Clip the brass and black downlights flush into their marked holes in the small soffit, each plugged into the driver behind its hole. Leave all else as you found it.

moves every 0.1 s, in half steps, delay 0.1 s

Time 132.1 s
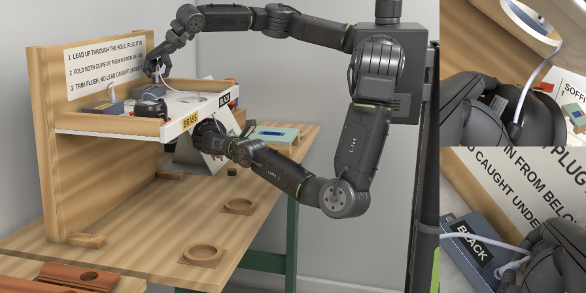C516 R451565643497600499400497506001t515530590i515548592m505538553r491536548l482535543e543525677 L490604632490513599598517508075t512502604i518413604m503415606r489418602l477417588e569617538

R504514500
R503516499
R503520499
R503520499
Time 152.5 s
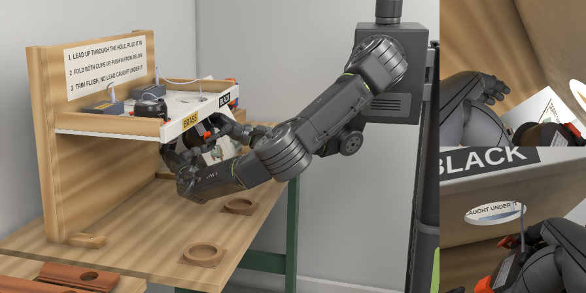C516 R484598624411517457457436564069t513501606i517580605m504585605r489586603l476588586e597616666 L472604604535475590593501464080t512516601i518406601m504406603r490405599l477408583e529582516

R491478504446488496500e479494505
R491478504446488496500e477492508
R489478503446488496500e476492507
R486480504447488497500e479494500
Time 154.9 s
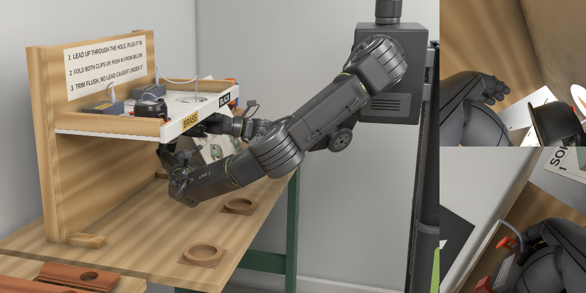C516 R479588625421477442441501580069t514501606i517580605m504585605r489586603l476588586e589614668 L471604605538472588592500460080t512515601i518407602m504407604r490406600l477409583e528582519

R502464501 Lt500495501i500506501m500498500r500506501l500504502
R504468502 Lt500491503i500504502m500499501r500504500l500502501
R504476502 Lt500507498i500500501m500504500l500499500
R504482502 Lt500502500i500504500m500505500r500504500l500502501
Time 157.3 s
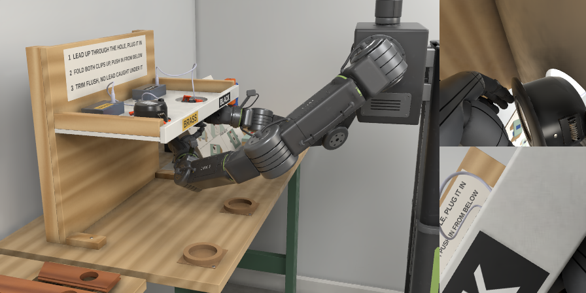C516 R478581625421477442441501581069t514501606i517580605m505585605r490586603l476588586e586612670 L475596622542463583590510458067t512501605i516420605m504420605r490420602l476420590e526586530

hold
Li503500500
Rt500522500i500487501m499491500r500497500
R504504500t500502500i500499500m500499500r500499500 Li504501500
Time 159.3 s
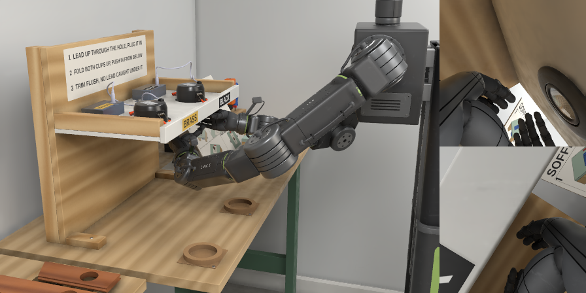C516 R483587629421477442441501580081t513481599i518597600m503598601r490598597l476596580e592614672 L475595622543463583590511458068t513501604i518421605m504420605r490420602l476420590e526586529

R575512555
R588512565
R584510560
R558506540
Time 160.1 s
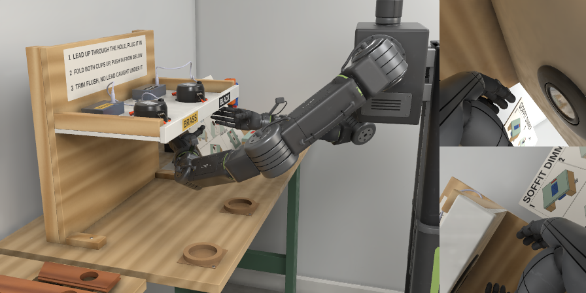C516 R500590641421477442441501580081t513481599i518597600m503598601r490598597l476595580e612612684 L475595622543463583590511458068t513501604i518421605m504420605r490420602l476420590e526586529

L505486503507500495500
L509476505514500487500
L512466507519500481500
L512462507521500477500
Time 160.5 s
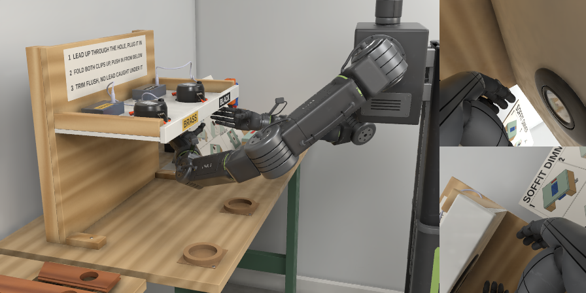C516 R500590641421477442441501580081t513481599i518597600m503598601r490598597l476595580e612613683 L475592623541458581591509459068t513501604i518421605m504420605r490420602l476420590e526586529

L512462507521500477500
L511462506522500480500
L511466506518500483500
L509470505514500487500
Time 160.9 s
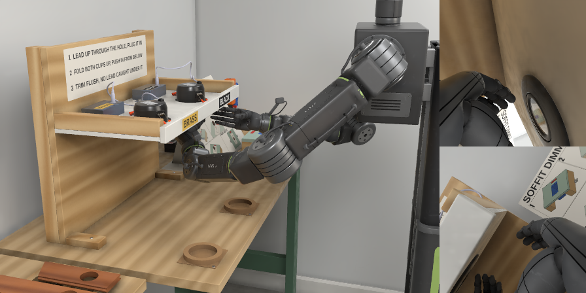C516 R500590641421477442441501580081t513481599i518597600m503598601r490598597l476595580e612613683 L477586624535444575591502459068t513501604i518421605m504420605r490420602l476420590e528588529

L507476504509500491500
L504482502
hold
hold
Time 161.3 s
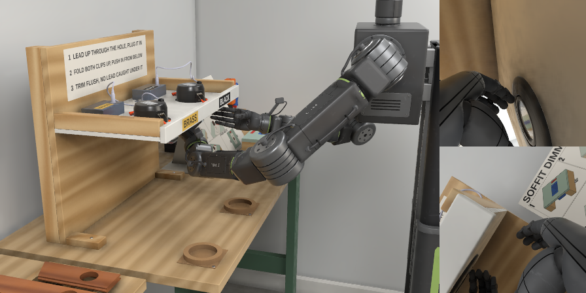C516 R500590641421477442441501580081t513481599i518597600m503598601r490598597l476595580e612613683 L477583624532439572591499460068t513501604i516421605m504420605r490420602l476420590e529590528

hold
hold
R544500503 L499508488t500505500i503493500m500495500r500495500l500496498
R586500505 L499526472t500510499i504487498m500489500r500490500l500492496
R621500507 L511540449t500514496i505480494m500485497r500485497l500491494
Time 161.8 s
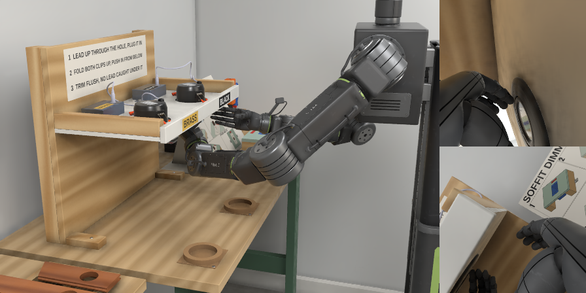C516 R501590641421477442441501580081t513481599i518597600m503598601r490598597l476595580e613612684 L477582624531438572591499460070t513502604i515420605m504419605r490419602l477419589e529590528

R624496505 L529546432t500512495i501487494m500487495r500487495l500489493
R590496500 L550542413t500508496i499495497
R550496499 L566540401
R517498498 L574538394l500497498
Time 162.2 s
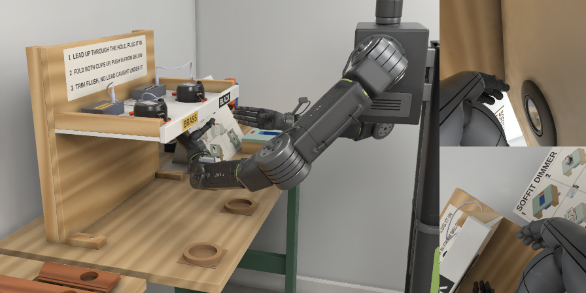C516 R520590642421478443441501581081t513481599i518597600m503598601r490598597l476595580e629608688 L480589614532439572592500460080t513517600i519402600m503403601r490403598l477407582e532591522

L579538393
L581538394
L580534400
L559524427
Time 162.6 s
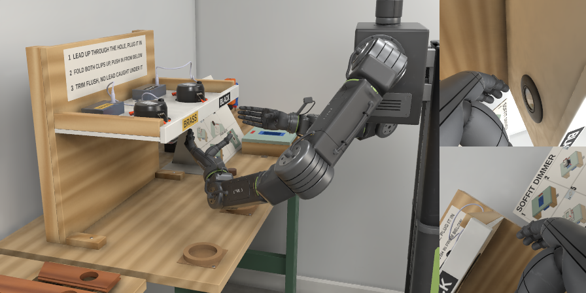C516 R521590642421477442441501580081t513481599i518597600m503598601r490598597l476595580e631608688 L492595597531439573592499460080t513518599i518403600m503402601r490402597l477405581e542589507

hold
hold
L504502497
hold
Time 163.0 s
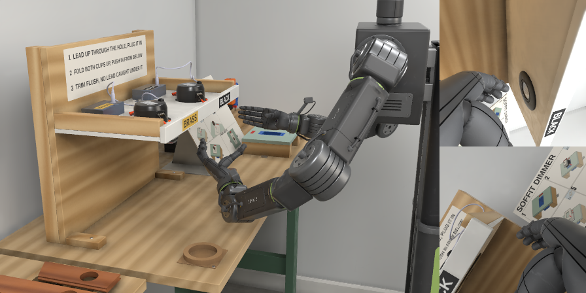C516 R522590642421477442441501580081t513481599i518597600m503598601r490598597l476595580e631608688 L499598588532439572592500460080t513519599i518403600m503402601r490402597l477405581e547587500

hold
hold
hold
hold
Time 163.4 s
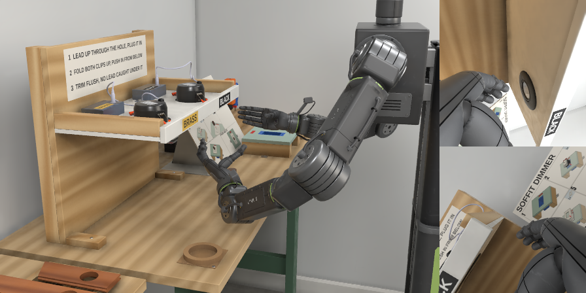C516 R522590642421477442441501580081t513481599i518597600m503598601r490598597l476595580e631608688 L499599588532439572591500459080t513519599i518403600m503402601r490402597l477405581e547587500

L502498501
hold
hold
hold
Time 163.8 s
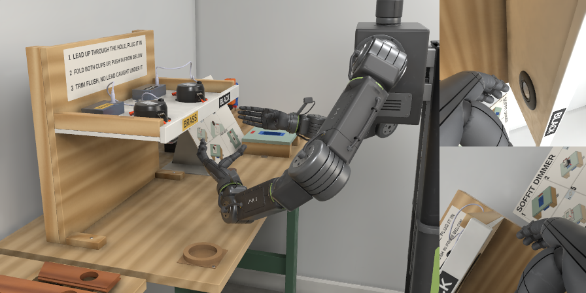C516 R522590642421477442441501580081t513481599i518597600m503598601r490598597l476595580e631608688 L499599588532438572591500459080t513519599i518403600m503402601r490402597l477405581e547587500

hold
hold
hold
hold
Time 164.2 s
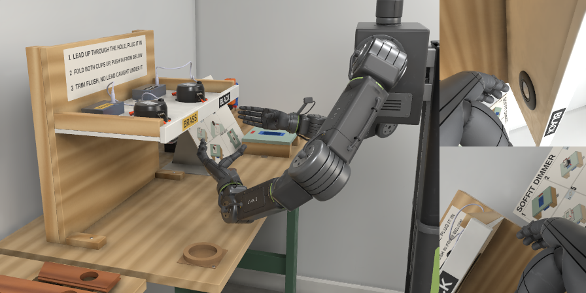C516 R522590642421477442441501580081t513481599i518597600m503598601r490598597l476595580e631608688 L499599588532438572591500459080t513519599i518403600m503402601r490402597l477405581e547587500

done
